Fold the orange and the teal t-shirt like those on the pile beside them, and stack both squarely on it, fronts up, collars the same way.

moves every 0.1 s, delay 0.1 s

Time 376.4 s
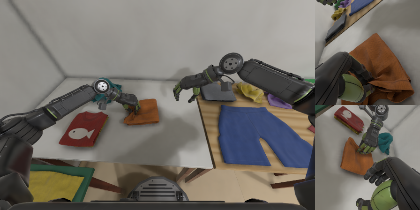C548 R529591343490600502403490522043t515518624i521575625m504575625r488576621l472578609e613555290 L464625350509600501401509490000t515461624i522446626m505445625r487446622l471444610e389577292

L497496498500500498500i500487499m499489500r500492499
L498498499t500505500i500495500r500493500l501497499
L499498499i500499500r500495500
Lm500501500
Lt500499500
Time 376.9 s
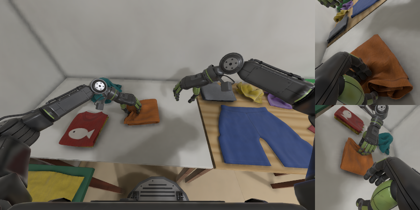C548 R529591343490600502403490522043t515518624i521575625m504575625r488576621l472578609e613554290 L463624350511599501401511490035t515478624i521428626m504428625r487430622l472427609e388577291

hold
hold
L500501499
L500503499500500499500
L500504499
L500503500501500499500
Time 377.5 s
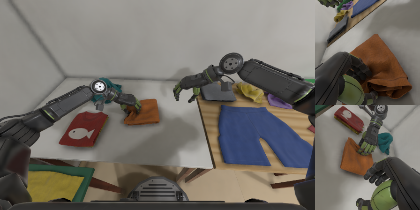C548 R529591343490600502403490522043t515518624i521575625m504575625r488576621l472578609e613554290 L463625350512599501401512490033t515477624i521429626m504429625r487429622l472427609e388577290

L500503500
L500503499500500499500m500499500
L500504499
hold
hold
L500503499500500499500t500496501i500506500m500504501r500506500l500505500
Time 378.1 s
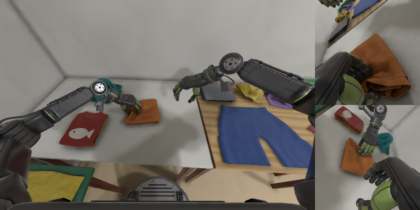C548 R529591343490600502403490522043t515518624i521575625m504575625r488576621l472578609e613555290 L463625350513599502401513490033t515477624i521429626m504429625r487429622l472427609e388578290

L501503499500500497500t500496500e498501499
Re501496500 L502503499500500496500t500496500i500506500m500504500r500506500l500505500
L502504499500500496500t500495500i500506500m500506500r500506500l500505500
L502503498500500496500i500506500m500506500r500506500l500505500
L501503499500500496500i500506499r500506500l500505500
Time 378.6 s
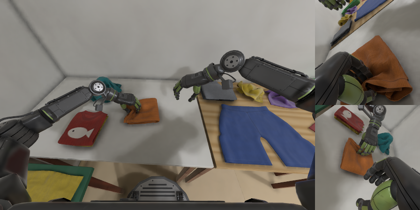C548 R529589343490600502403490522043t515518624i521575625m504575625r488576621l472578609e613552290 L464624350519598502402519490019t515470624i521437626m504435625r487437622l472434609e388578290

L501503499500500496500t500497500i500507499m500506499r500506500l500505500
L502503498500500497500t500497501i500506500m500506500r500506500l500505500
L502503498500500497500t500497500m500505500r500506499l500505500
L502503499501500496500t500497500i500505500m500505500r500506499l500505500
L502503499501500496500t500495500i500507500m500506500r500506500l500505500
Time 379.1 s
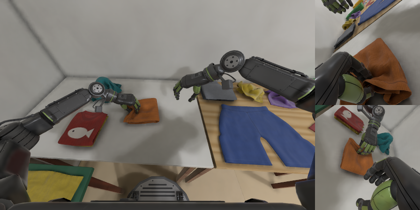C548 R529589343490600502403490522043t515518624i521575625m504575625r488576621l472578609e613552290 L465624350525597503404526490007t515465624i521444626m504443626r487446622l472442609e388580289

L501503498500500497500i500507499r500505500l500505500
Lt501495500i500507499m500506500r500505500l501505500
Lt501499499i500507498m500507499l501505500
Lt501496499i500504499m500506499l500504500
L500504499t502481494i499510496m501506496l500503500
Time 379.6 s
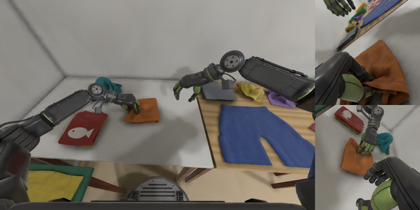C548 R529589343490600502403490522043t515518624i521575625m504575625r488576621l472578609e613552290 L466623351529596504405529490003t514466625i522449626m503448627r487452622l473449609e387581288

Lt504468487i498516493m501508495
Lt506459479i497522489m501511493
hold
Lt507461480i501524489
hold
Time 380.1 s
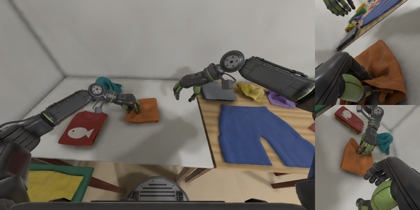C548 R529589343490600502403490522043t515518624i521575625m504575625r488576621l472578609e613552290 L466624351529596504405529490000t514463625i521447626m501448626r487452622l472451609e388581288

Lm504511494
hold
hold
L500500498
L500496498
L501492498499500501500
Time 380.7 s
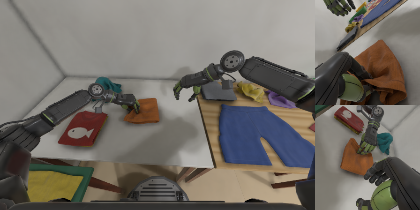C548 R529589343490600502403490522043t515518624i521575625m504575625r488576621l472578609e613552290 L466623351529596503405529490000t514462625i520447626m505448626r487453622l472451609e388581288

L502488499500500502500
L502485499500500502500
L503484499500500502500e501488506
L504483500500500503500
L505484500500500503500
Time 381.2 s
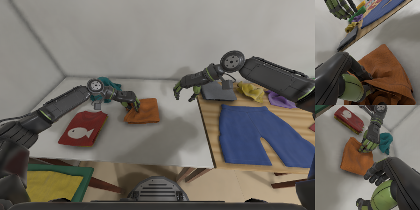C548 R529590343490600502403490522043t515518624i521575625m504575625r488576621l472578609e613552290 L467618350526596503404526490000t514462625i520447626m505448626r487453622l472451609e387578289

L506486500499500503500i498524489
L506485500500500503500
L506487499500501502500
L506489499500501502500
L504493499
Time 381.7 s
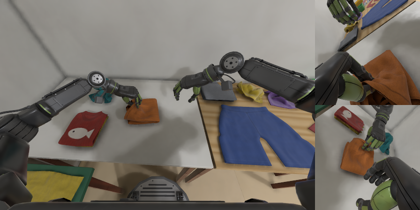C548 R529590343490600502403490522043t515518624i521575625m504575625r488576621l472578609e613552289 L470611351521598502403521490000t515463625i522448626m505448626r487453622l472451609e389574293

L502496499
hold
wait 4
L499499499
hold
L499499499
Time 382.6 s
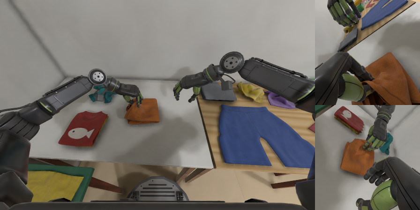C548 R529590343490600502403490522043t515518624i521575625m504575625r488576621l472578609e613552289 L471609351520598502402520491000t515463625i522448626m505448626r487453622l472451609e389573294

hold
hold
L499503499500500499500
L498507499
L497509499500500498500
L496510499500500497500
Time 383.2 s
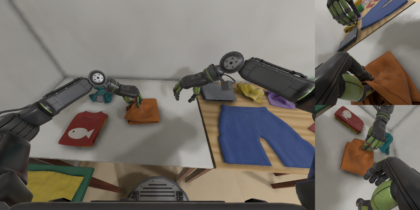C548 R529590343490600502403490522043t515518624i521575625m504575625r488576621l472578609e613552289 L470611351521598502403521491000t515463625i522448626m505448626r487453622l472451609e389574293

L496512499501500497500
L497512499501499497500
L497512498500499497500
L497512498500500497500
L498510499
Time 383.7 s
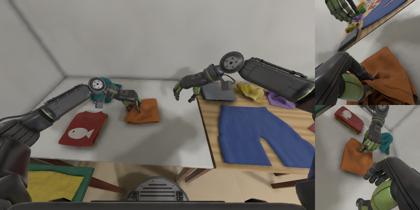C548 R529590343490600502403490522043t515518624i521575625m504575625r488576621l472578609e613552289 L468618350526596503404526490000t515463625i522448626m505448626r487453622l472451609e388578290

L499508500501500498500
hold
hold
L500499499
hold
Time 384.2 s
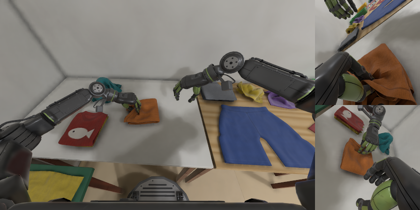C548 R529590343490600502403490522043t515518624i521575625m504575625r488576621l472578609e613552289 L468621350529596503405530490000t515463625i522448626m505447626r487453622l472451609e388581289

L500499499
L500498499500500501500t504465483i497520491m500510495r500498500l499498500
L499498499499500503500t502485493i499502498m499497498r500492501l498491502
L497498499499500505500t500511500i499484500m499482500r499476501l499475501
L497498499500500506500t500523500i500477499m499478500r500474501l500473500
L498497499500500505500t500527500i499478498m500482499r501482500
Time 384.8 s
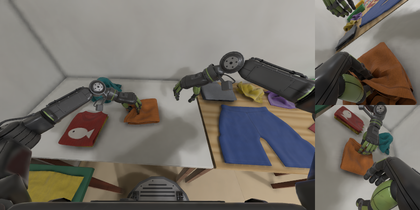C548 R529590343490600502403490522043t515518624i521575625m504575625r488576621l472578609e613552289 L467621350524597502404524490009t515463624i521441626m504438626r487439623l470436611e388579289

L498497499499500505500t500517500i500485499m500488499r501491499l501491499
L498498498499500506500t500505500i499494500m500495500r500494499l501495499
L497498499500500506500m500498500
L497498499500500505500e501491505
L498497499500501505500t500499500i500501500
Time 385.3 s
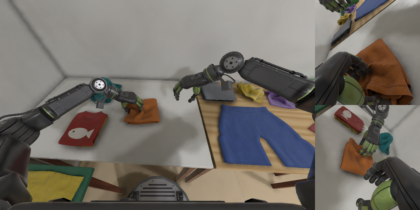C548 R529590343490600502403490522043t515518624i521575625m504575625r488576621l472578609e613552289 L465621350514599502402514490048t515485624i521422625m504422625r487422622l472420609e388576291

L498497499499500505500
L498498499499500505500
L498498499500500505500
hold
hold
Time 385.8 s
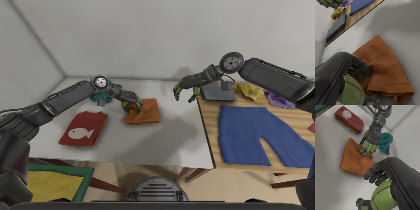C548 R529591343490600502403490522043t515518624i521575625m504575625r488576621l472578609e613552289 L464620350505600501401505490047t515484624i521422625m504422625r487421622l472419609e389573293

hold
hold
L498499499500500502500t500503500i500496500m500496500r500497500l500497500
L497499498499500504500t500504500r500496500l500496500
L496498498499500505500
L494498499500500506500
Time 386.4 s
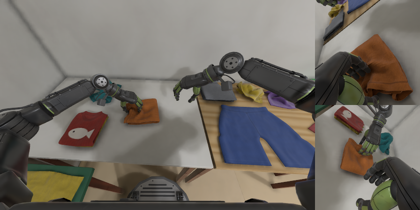C548 R529590343490600502403490522043t515518624i521575625m504575625r488576621l472578609e613552289 L463620350501600500400501490053t515487624i521419625m504419625r487419622l472416609e389572294

L492498499500500507500
L490499498499500507500
L488499498499500505500
L484500498
L481501498
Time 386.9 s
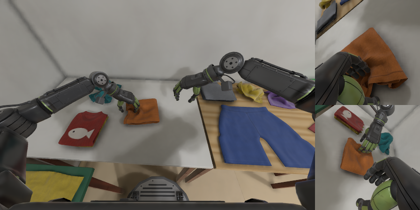C548 R529590343490600502403490522043t515518624i521575625m504575625r488576621l472578609e613552289 L457620349490599499401490490054t515488624i521419625m504419625r487418622l472416609e389570294

L480501497
L482500498
L485499499
L488495499500500499500
L491491499
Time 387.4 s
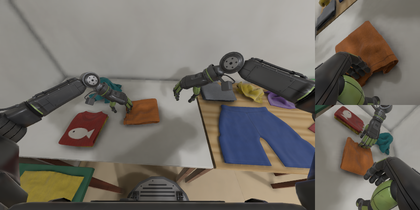C548 R529590343490600502403490522043t515518624i521575625m504575625r488576621l472578609e613552289 L447620349490600499401490490054t515488624i521419625m504419625r487418622l472416609e385569290

L493488499500500499500
L495487499501499499500
L498486500501496499500
L501486502500492499500
L503486503500489499500
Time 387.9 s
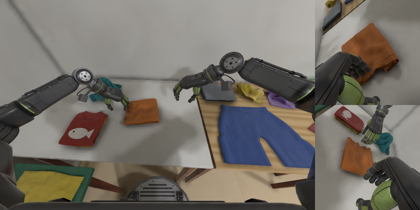C548 R529590343490600502403490522043t515518624i521575625m504575625r488576621l472578609e613552289 L444614349493600499401493486054t515488624i521419625m504419625r487418622l472416609e382567288

L504486503500487499500
L504486504500486499500e498492500
L505486504501485499500e497490499
L506488505501484499500e498494499
L508490505501484498500
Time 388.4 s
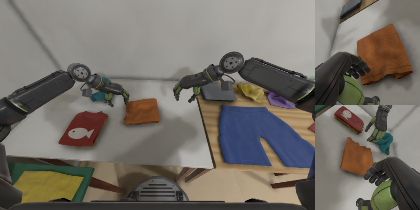C548 R529590343490600502403490522043t515518624i521575625m504575625r488576621l472578609e613552289 L447607352495600498408495460054t515488624i521419625m504419625r487418622l472416609e381563287

L510492506501484498500
L511493507501482499500
L513494508501482499500
L514494508501481499500
L516494508501481499500
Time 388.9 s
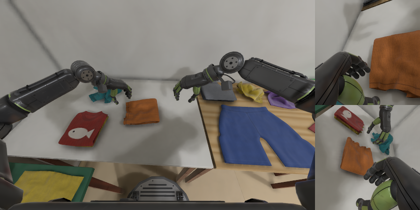C548 R529590343490600502403490522043t515518624i521575625m504575625r488576621l472578609e613552290 L453603356498600498426497432054t515488624i521419625m504419625r487418622l472416609e382562288

L516495508501481499500
L515496508501481499500
L514497507501481499500
L514498506501482499500
L513499506500482499500
